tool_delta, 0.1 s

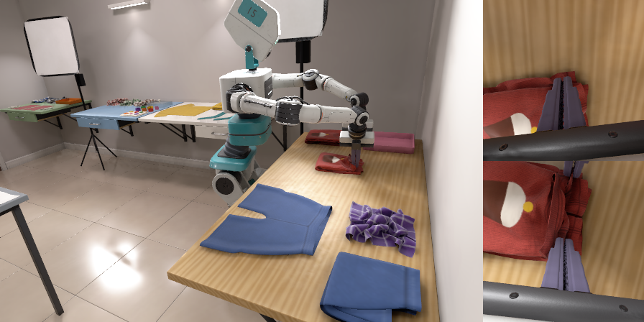R 458 547 1204, 14 93 34, 93 -1 -36, 2. L 502 549 1324, 2 100 5, 93 0 -36, 3. Base. Camera 1369, -3 38 92, 100 8 0

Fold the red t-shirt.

R500501499500500500516 L500502499500500500515 B500500500
